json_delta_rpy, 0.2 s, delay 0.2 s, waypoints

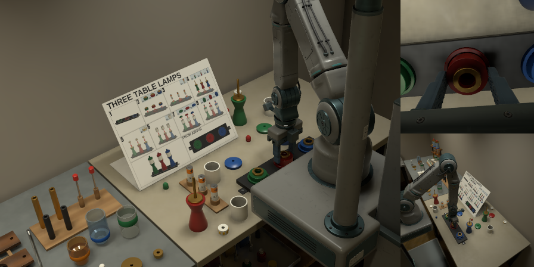R 352 -96 828, 0 0 -100, -1 -100 0, 55. Base. Camera -610 907 1899, 67 -47 -57, -62 -78 -7

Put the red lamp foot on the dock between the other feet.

{"arm": {"position": {"x": 0.0, "y": 0.0, "z": -8.0}, "rotation": {"roll": 0.4, "pitch": 0.2, "yaw": 0.0}, "grip": 0.41}, "base": {"forward": 0.3, "left": 0.0, "turn_left": 0.0}}
